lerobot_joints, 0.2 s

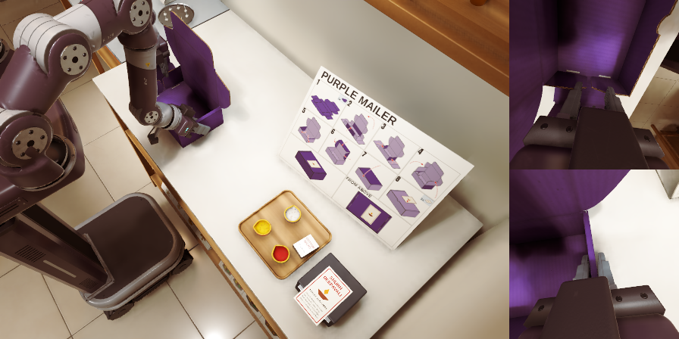R joints -19 65 18 115 19 -54 0, 442 -123 37, 61 -8 -79, 0 -100 9, 16. L joints -11 44 32 85 3 23 -81, 432 109 80, -6 0 -100, -100 0 6, 44. Torso joints 804. Base. Camera 168 -734 917, 30 39 -87, 78 -62 -1
{"right_j1.pos": -18.7, "right_j2.pos": 65.0, "right_j3.pos": 17.7, "right_j4.pos": 114.5, "right_j5.pos": 19.5, "right_j6.pos": -54.1, "right_j7.pos": 0.3, "right_grip.pos": 17, "left_j1.pos": -11.5, "left_j2.pos": 43.7, "left_j3.pos": 32.1, "left_j4.pos": 85.0, "left_j5.pos": 2.5, "left_j6.pos": 22.6, "left_j7.pos": -80.9, "left_grip.pos": 47, "t1.pos": 804.5, "forward.pos": 0.0, "left.pos": 0.0, "turn_left.pos": 0.0}

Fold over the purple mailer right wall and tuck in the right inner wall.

{"right_j1.pos": -19.3, "right_j2.pos": 67.0, "right_j3.pos": 17.6, "right_j4.pos": 112.6, "right_j5.pos": 21.4, "right_j6.pos": -53.6, "right_j7.pos": -1.0, "right_grip.pos": 14, "left_j1.pos": -11.4, "left_j2.pos": 44.4, "left_j3.pos": 32.0, "left_j4.pos": 84.5, "left_j5.pos": 2.6, "left_j6.pos": 22.9, "left_j7.pos": -81.0, "left_grip.pos": 47, "t1.pos": 803.3, "forward.pos": 0.1, "left.pos": 0.1, "turn_left.pos": 0.0}
